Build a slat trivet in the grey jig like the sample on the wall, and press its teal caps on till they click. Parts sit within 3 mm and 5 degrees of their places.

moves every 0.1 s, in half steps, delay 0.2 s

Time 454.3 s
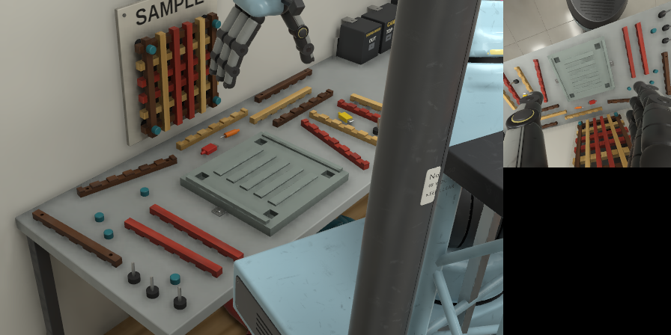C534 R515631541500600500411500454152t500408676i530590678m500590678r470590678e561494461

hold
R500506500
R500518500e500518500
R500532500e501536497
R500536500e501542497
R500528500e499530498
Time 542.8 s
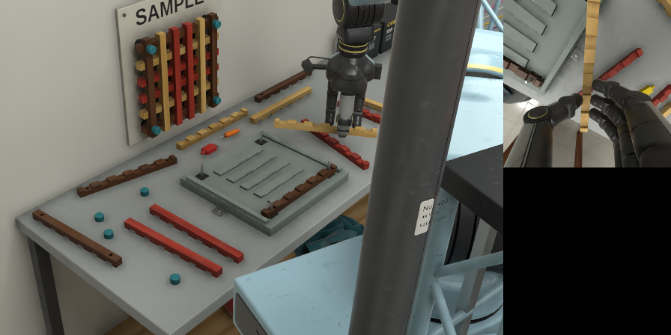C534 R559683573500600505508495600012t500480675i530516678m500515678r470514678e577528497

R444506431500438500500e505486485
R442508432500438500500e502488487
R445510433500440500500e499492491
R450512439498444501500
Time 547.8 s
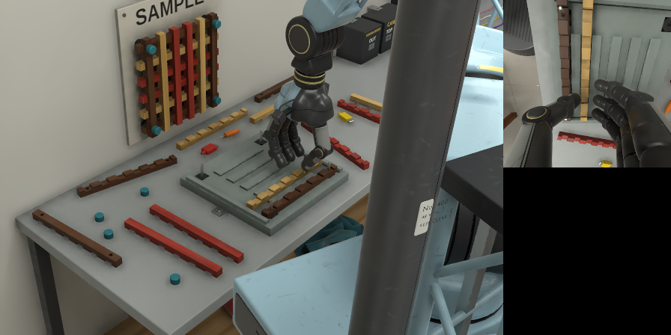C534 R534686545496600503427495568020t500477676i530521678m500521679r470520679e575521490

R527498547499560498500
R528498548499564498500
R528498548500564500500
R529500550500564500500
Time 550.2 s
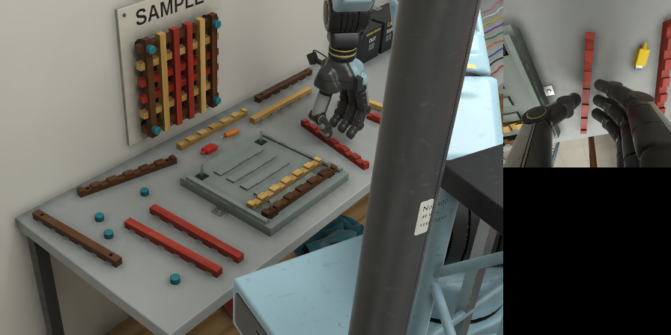C534 R557691584502600503582497557020t500477676i530521678m500521679r470520679e561536505

R502530499
R502522499
R500510500
hold
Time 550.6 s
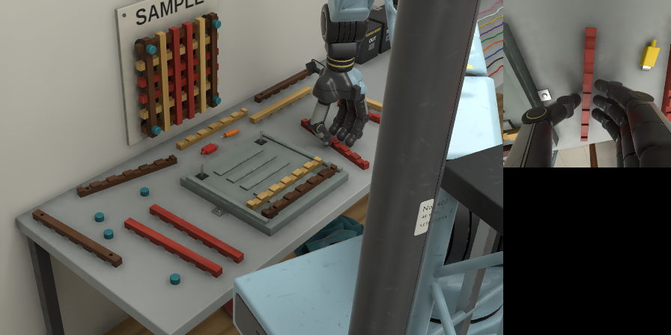C534 R558697584504600503583496556020t500477676i530521678m500521679r470520679e559540507

hold
Rt500503500i500496500m500496500r500496500
Rt500505500i500494500m500494500r500494500
Rt500505500i500494500m500494500r500494500
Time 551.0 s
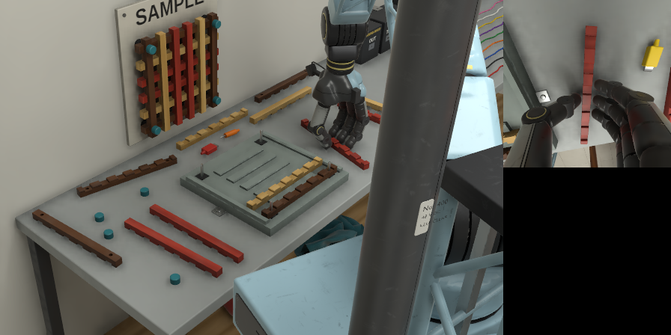C534 R558698584503600503583496556020t500477676i530521678m500521679r470520679e559540508

Rt500505500i500494500m500493500r500494500
Rt500502499i500498499m500498499r500498499
Rt500506497i500497498m500497498r500497498
Rt500510496i500496497m500496497r500496497
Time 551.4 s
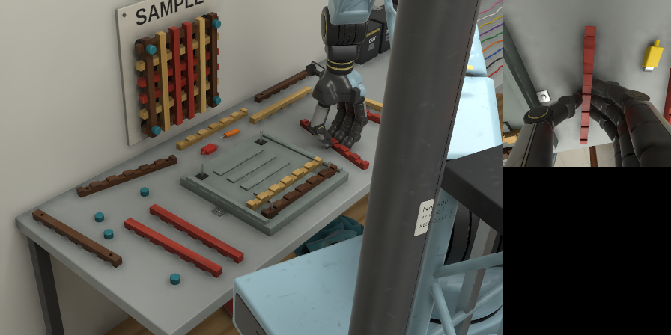C534 R557698584503600503583496556013t500479676i530516679m500516679r470516679e559540508

Rt500511496i500495498m500495498r500495498
hold
hold
R500490500
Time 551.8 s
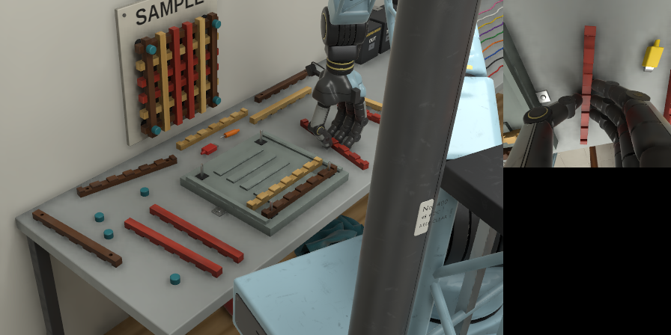C534 R557698584503600503583496556012t500480676i530515678m500515678r470515678e559540508

R500476500
R500452500e504472479
R499436498499498498500e507462473
R493440492499488498500e506462471
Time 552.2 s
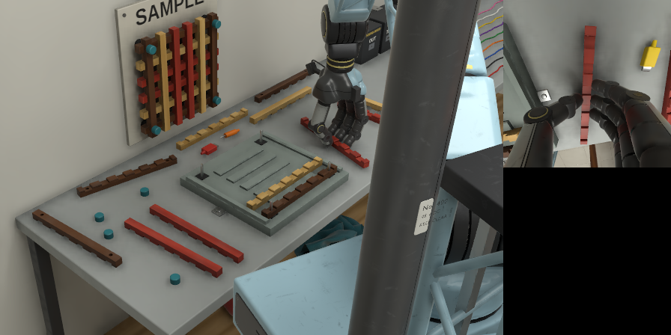C534 R557696584503600503583496556012t500481676i530515678m500515678r470515678e559539507

R484456484500478500500
R474472471500464500500
R468480461500452500500
R460486454500444500500
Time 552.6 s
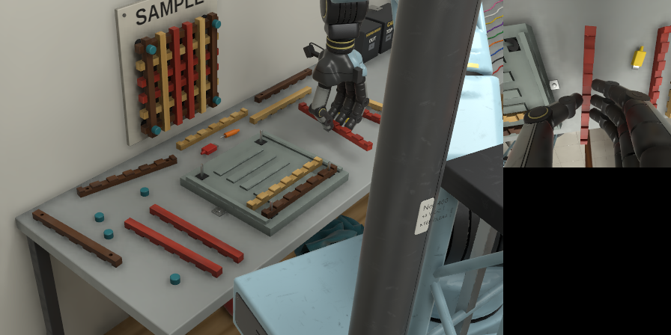C534 R556684582504600503578495562012t500481676i530515678m500515678r470515678e560532501

R458492451498440501500
R455496450498438501500
R457498449500438500500
R457498449500438500500
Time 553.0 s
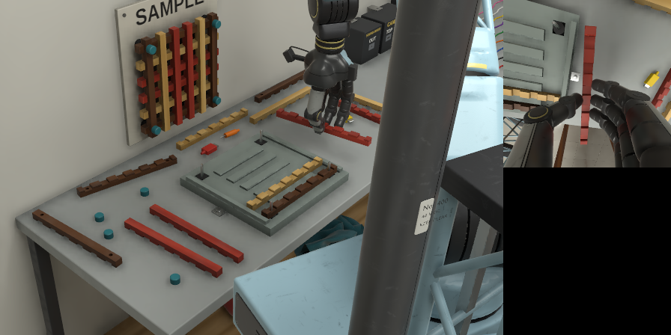C534 R548681573502600505548495587012t500481676i530515678m500515678r470515678e562526495

R457500449500438500500
R458504451498438501500
R456506452498438501500e517494493
R456508452500438500500e514498496
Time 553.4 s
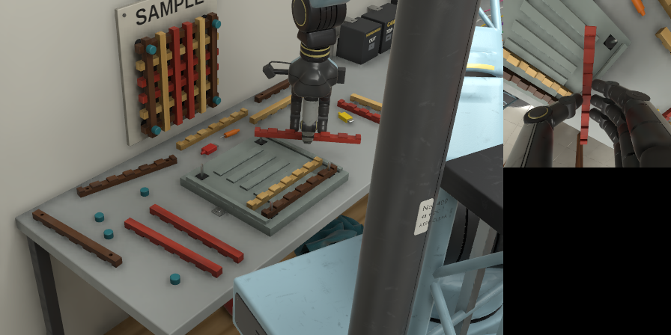C534 R539681563500600505505495600012t500481676i530515678m500515678r470515678e563522491

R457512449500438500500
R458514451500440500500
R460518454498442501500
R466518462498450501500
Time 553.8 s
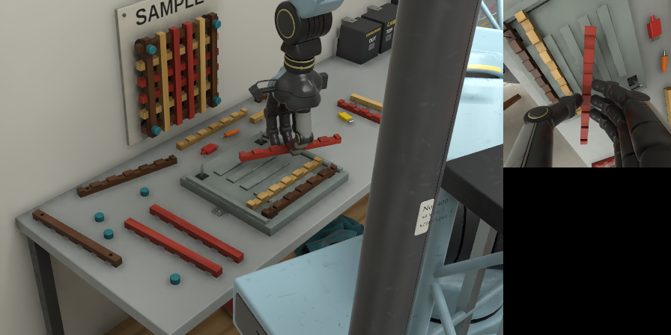C534 R529683553498600505460495591012t500481676i530515678m500515678r470515678e566521490

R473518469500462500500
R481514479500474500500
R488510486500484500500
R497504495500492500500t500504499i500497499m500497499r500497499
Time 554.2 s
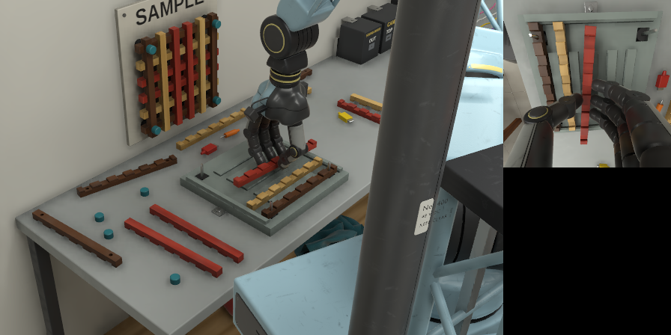C534 R522687544497600504430495571011t500481675i530515678m500515678r470515678e565522491

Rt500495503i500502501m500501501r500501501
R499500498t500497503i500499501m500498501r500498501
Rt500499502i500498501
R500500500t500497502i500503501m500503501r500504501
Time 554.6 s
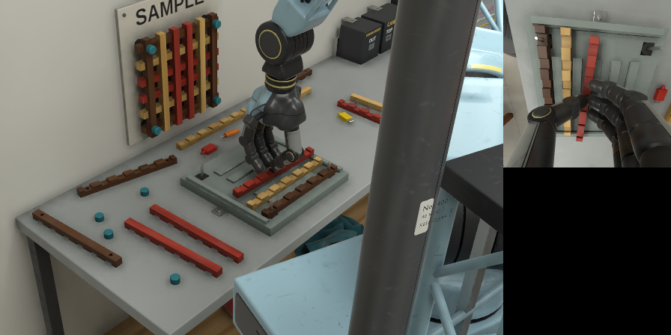C534 R520688543497600504424495565000t500489673i530510676m500511677r470510677e565523492

R500494500t500494500i500508500m500508500r500508500
R500488500t500491500i500511500m500510500r500511500
R502490503500504500500t500493500
R507494508501508497500i500504500
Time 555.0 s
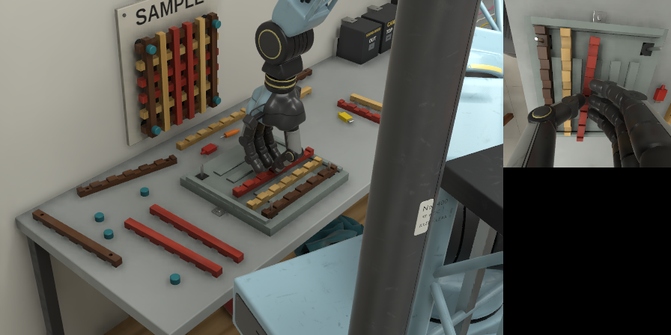C534 R520688543497600504424495565005t500484676i530513678m500513678r470513678e565522492

R508500509500510496500m500502500
R505500509498510497500
R501500506499508498500
hold
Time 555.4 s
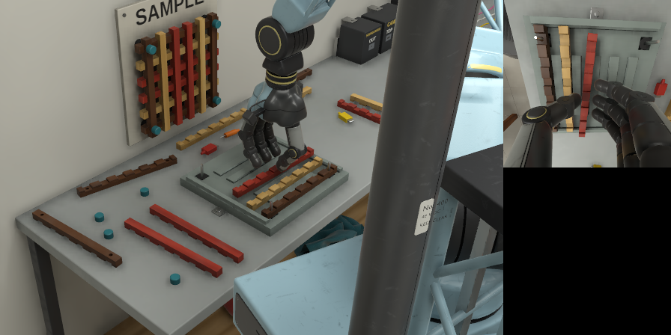C534 R521686544498600504428496569019t500478676i530521678m500520678r470521678e564522491

hold
hold
R502504499
R502510499500498500500
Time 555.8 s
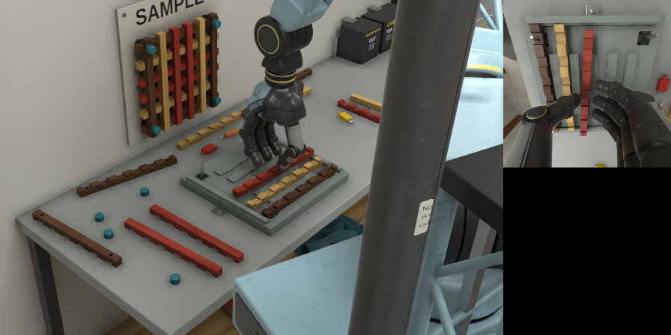C534 R521686545499600503430497571020t500478676i530521678m500520678r470521678e563522491

R500520500
R500524500
R500522500
R500512500
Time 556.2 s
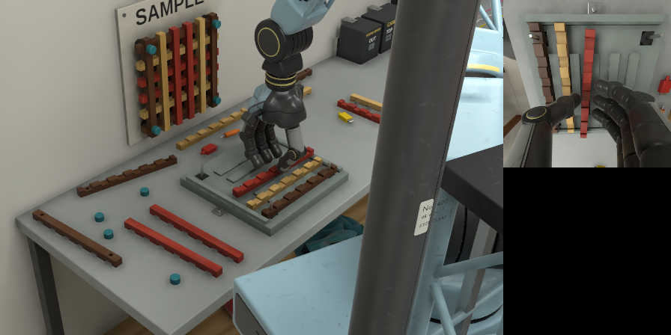C534 R522688545499600503429497571020t500478676i530521678m500520678r470521678e563523493

R500506500
hold
hold
Rt500499500
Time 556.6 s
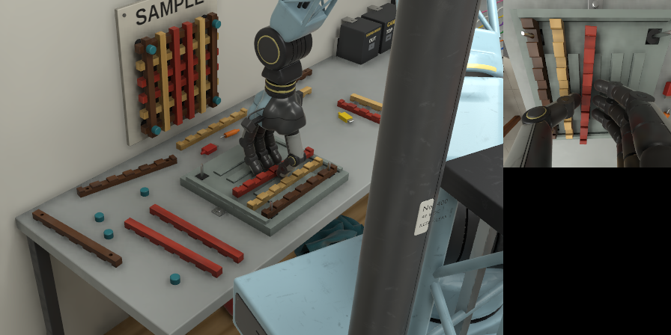C534 R522691545499600503429497571020t500478676i530521678m500520678r470521678e562525494

Rt500501500i500499500m500498500r500499500
Rt500504500i500496500m500495500r500495500
hold
Rt500504500i500496500m500495500r500495500
Rt500499500i500496500m500500499r500495500
Rt500502500i500501500m500499500r500499500
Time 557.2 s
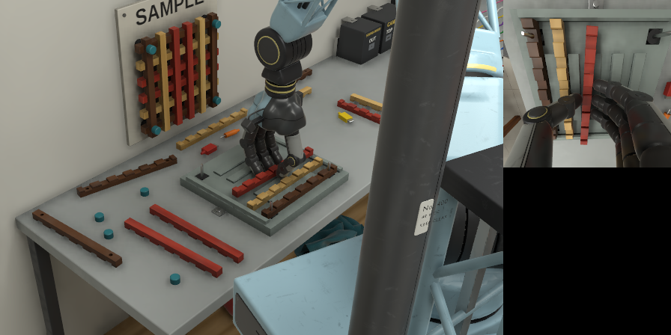C534 R522692545499600503429497571014t500480676i530518678m500517678r470517678e562525494

Rt500505498i500499499m500497499r500499499
Rt500510497i500497499m500495499r500497499
Rt500510496i500496498m500495498r500496498
Ri500495498m500494498r500495498
hold
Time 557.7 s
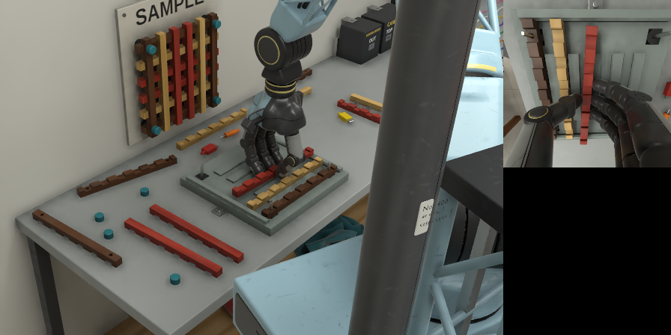C534 R522692545499600503429497571012t500481676i530517678m500516678r470516678e562525494

Rt500509497
Ri500496499
R500498500
R500490500
R499482498
R499480494500496500500
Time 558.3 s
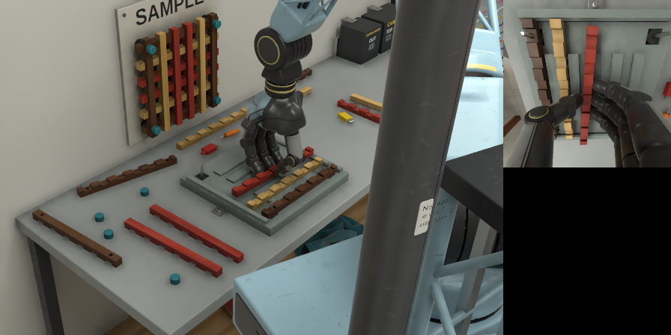C534 R522692545499600503429497571012t500481676i530517678m500516678r470516678e562525494

R498484492501492502500
R495492491499490503500
R495498491499490503500
hold
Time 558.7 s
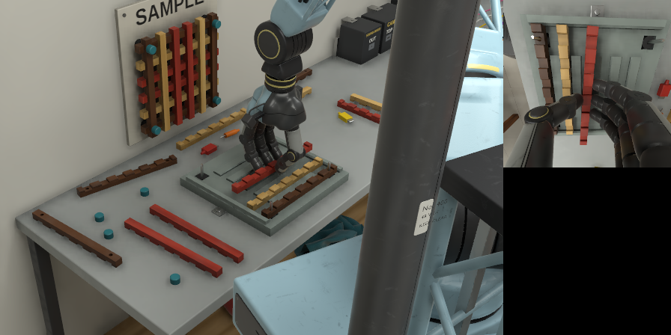C534 R521688543498600504427496568012t500481676i530517678m500516678r470516678e563523492

hold
hold
hold
R502502499
R502506499498498501500
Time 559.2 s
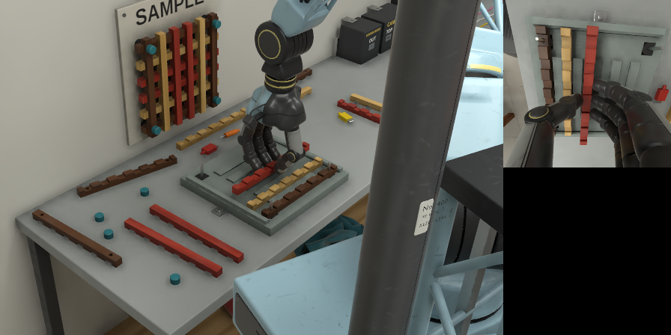C534 R520688543497600503425496566012t500481676i530517678m500516678r470516678e564522492

R500508500
R500510500
R500508500
R500508500
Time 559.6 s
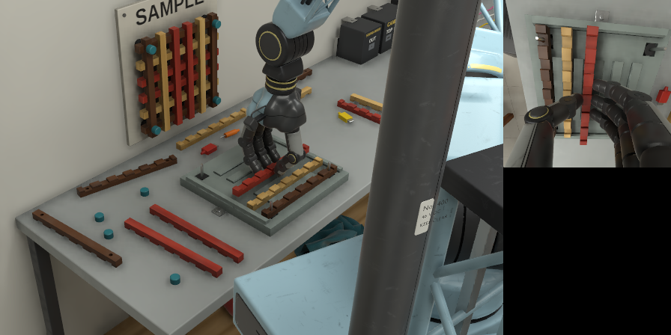C534 R521689542497600502424496565012t500481676i530517678m500516678r470516678e565523493

R501508502
R500508500
R500508500
R500508500
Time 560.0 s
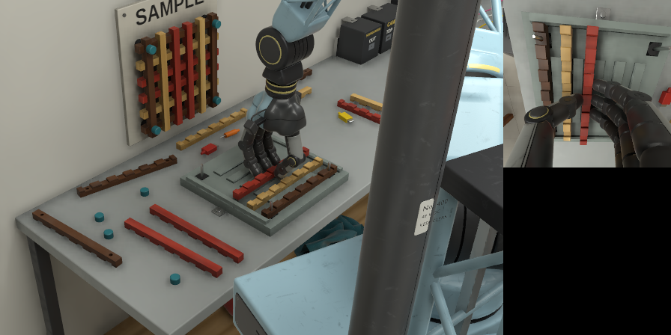C534 R521691542497600502424496565012t500481676i530517678m500516678r470516678e564525494

R500500500
hold
hold
hold
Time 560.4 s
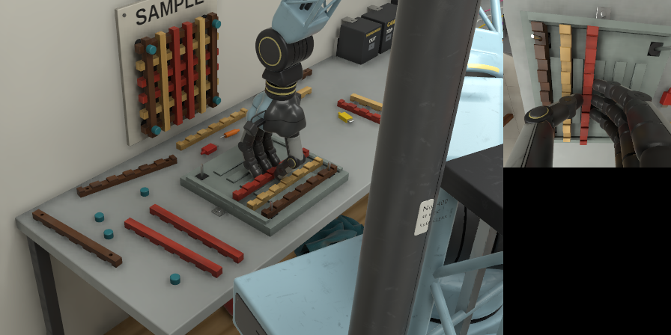C534 R521692542497600502424496565011t500482676i530517678m500516678r470516678e564525495

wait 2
Rt500508497
Rt500503499i500498499m500497499r500498499
Rt500499500i500501500m500501500r500501500
hold
Rt500499500i500501500m500501500r500501500
Rt500499500i500501500m500501500r500501500
Rt500498500
R500498500
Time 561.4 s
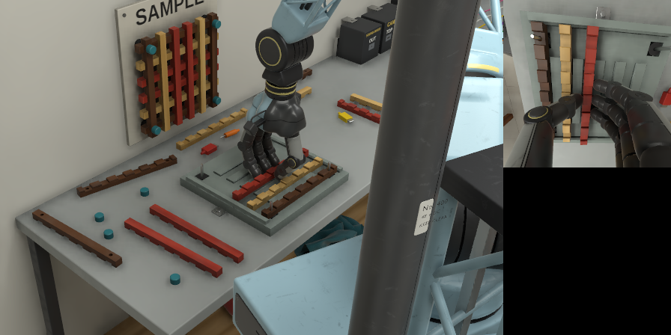C534 R521692542497600502424496565014t500481675i530519678m500518678r470518678e564525494

R500496500
R500496500
Ri500499500
hold
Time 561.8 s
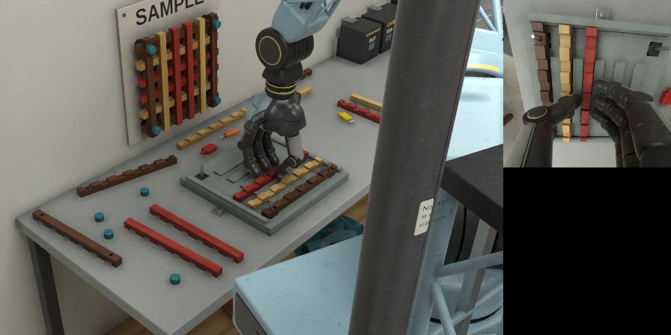C534 R521691542497600502424496565016t500479675i530519678m500519678r470518678e564525494

hold
R500486500t500499500i500501500m500501500r500501500
R499474503
R504460507498502501500m500502500r500502500
R515458514498508501500t500499500i500501500
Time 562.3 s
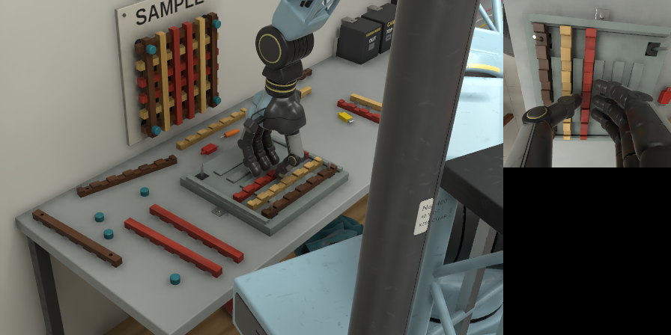C534 R521689543497600502424496565017t500479675i530519678m500519678r470518678e564524494

R530468531501520502500
R543482547501530502500
R558492564501542502500
R574496580501550502500
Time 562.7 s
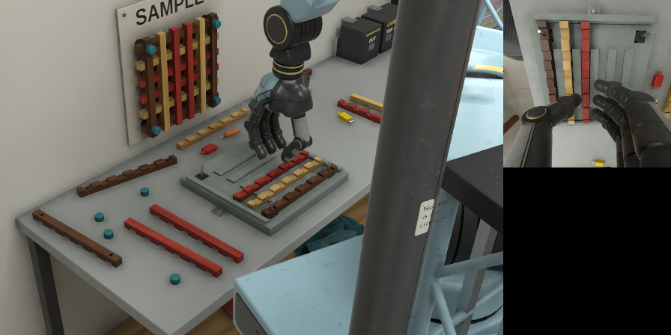C534 R525682547496600503431495572019t500478675i530520678m500521678r470520678e568520490

R584496590500556500500
R587498595502560499500e523524524
R587500598503562501500e518528527
R589502598503562501500e513530530
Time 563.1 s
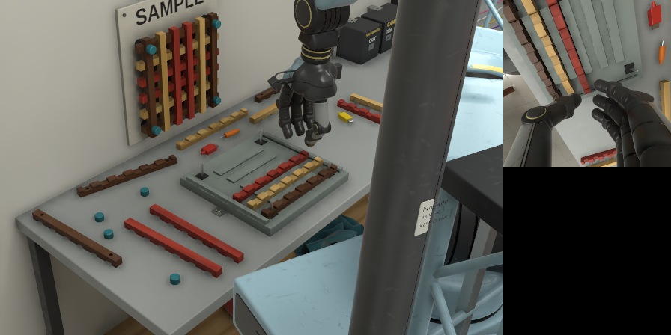C534 R540681564497600504462495592020t500478675i530520678m500521678r470520678e573523492

R589504598503562498500e507536533
R589508598503562498500e505540536
R590514596503562498500e502548540
R587516595503560498500
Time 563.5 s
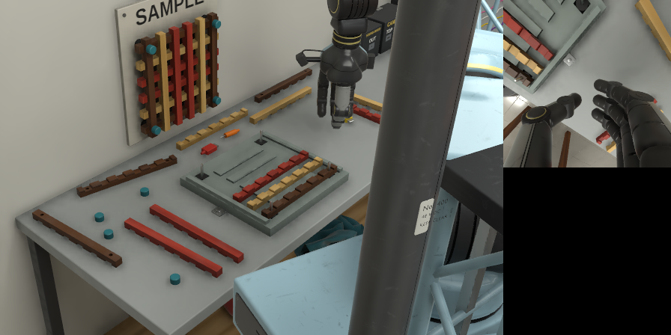C534 R559682584500600506507494600020t500478675i530520678m500521678r470520678e577530499

R580522590503558498500
R573526582503552498500
R561526566503542498500
R549524553503532498500
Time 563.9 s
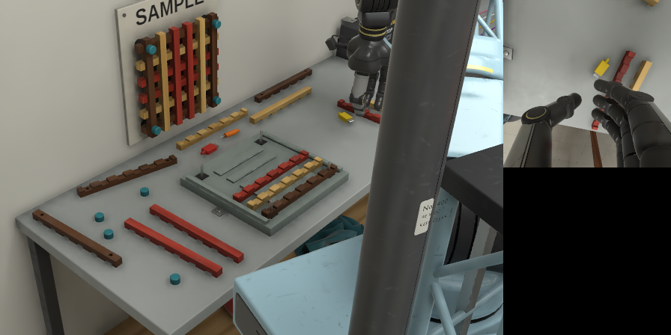C534 R577685604503600507548493587020t500478675i530520678m500521678r470520678e578542508

R530518536503522498500
R517512520502514499500
R507506508502506499500
hold
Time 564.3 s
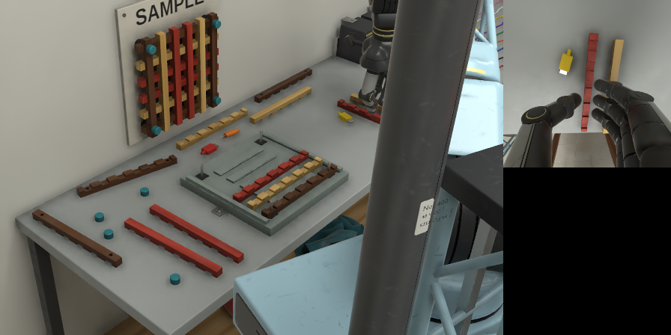C534 R586690614505600507566491575020t500478675i530520678m500521678r470520678e578553515

hold
R500506500502500499500
R502514499
R502526499501500497500
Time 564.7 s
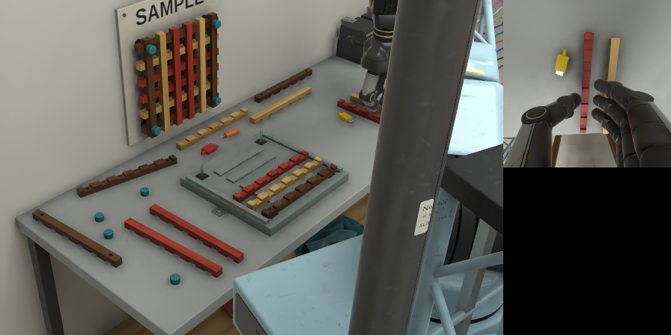C534 R587690614506600507567491574020t500478675i530520678m500521678r470520678e578554516

R499534498
R499532498501500497500
R502522499
hold
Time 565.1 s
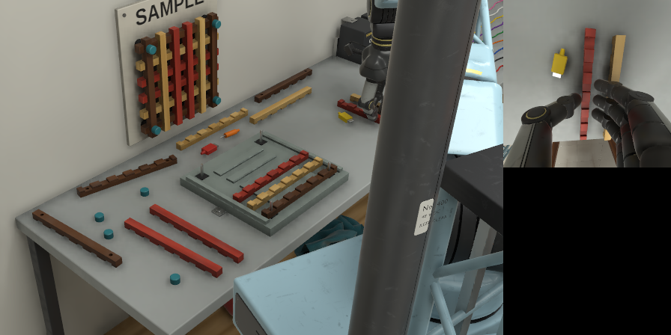C534 R587696614507599508567490574020t500478675i530520678m500521678r470520678e577556517

R500504500
Rt500499501
hold
Rt500500501i500498500m500497500r500498500
Rt500504501i500495500m500494500r500495500
Rr500495500
Rt500505500i500495500m500494500r500495500
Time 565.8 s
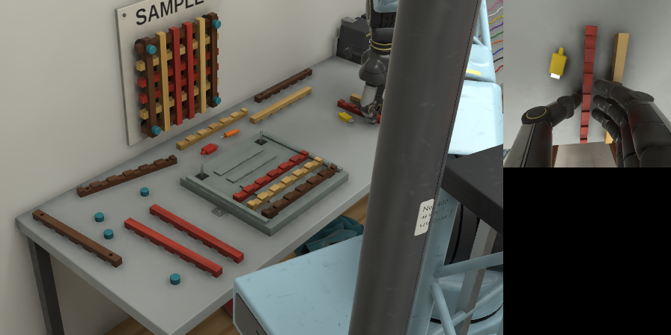C534 R587697614508599508567489574019t500478675i530520678m500520678r470520678e576557518

Rt500500499i500499500m500499500r500494500
Rt500504498i500498499m500497498r500498499
Rt500507497i500497498m500496498r500498498
Rt500511496i500496498m500495498r500496498
Rt500511496r500496498
